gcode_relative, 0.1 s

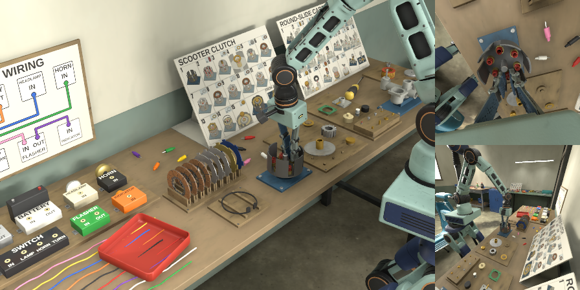R 435 1 891, -3 -17 -99, 98 -18 0, 12. Base. Camera -227 1211 1778, 52 -67 -53, -80 -60 -2

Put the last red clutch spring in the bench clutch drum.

G91 G1 X0.1 Y0.1 Z-1.2 A0.0 B0.0 C0.0 S9.2
